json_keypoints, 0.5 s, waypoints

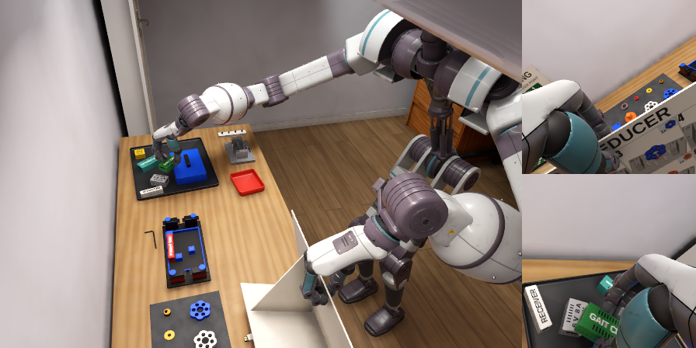R 809 -432 99, -1 0 -100, 52 -85 0, 34, tips 22 30 153, 34 85 154, 9 85 154. L 754 402 296, 1 0 -100, -96 28 -1, 0, tips 22 -47 153, 30 -66 154, 6 -66 154. Base. Camera 1109 751 943, -40 -69 -61, -87 49 3
{"right": {"points": [809.6, -431.2, 218.6, 794.6, -408.7, 98.6, 822.8, -454.7, 98.6], "thumb": [21.6, 30.5, 152.6], "index": [33.8, 84.9, 154.3], "middle": [9.2, 84.8, 154.4]}, "left": {"points": [753.6, 402.4, 415.9, 744.6, 405.2, 295.8, 763.8, 399.6, 295.9], "thumb": [21.9, -47.0, 152.5], "index": [29.6, -65.8, 154.4], "middle": [5.9, -66.3, 153.5]}, "base": [0.0, 0.0, 0.000]}

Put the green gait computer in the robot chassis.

{"right": {"points": [826.6, -303.9, 217.3, 811.2, -290.7, 97.4, 840.5, -316.5, 97.2], "thumb": [22.0, 39.8, 150.8], "index": [33.3, 79.9, 153.4], "middle": [8.9, 79.6, 153.0]}, "left": {"points": [753.4, 402.4, 417.4, 744.6, 405.1, 297.3, 763.8, 399.5, 297.4], "thumb": [23.5, -57.0, 149.5], "index": [29.7, -59.2, 151.7], "middle": [6.1, -62.5, 151.2]}, "base": [-0.1, -0.1, 0.000]}
